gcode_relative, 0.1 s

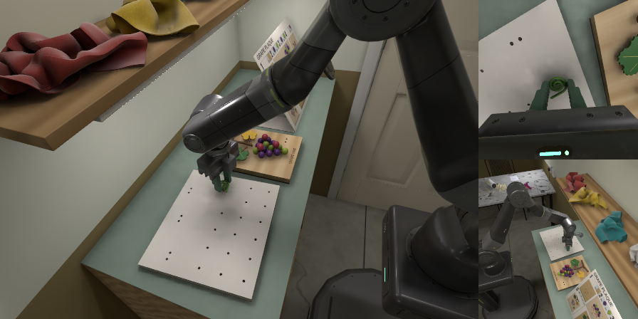R 607 -19 43, 0 0 -100, -26 -97 0, 31. Base. Camera 356 394 583, 31 -66 -69, -93 -37 -6

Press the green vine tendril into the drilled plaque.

G91 G1 X0.5 Y0.0 Z5.9 A0.0 B0.0 C0.0 S0.0
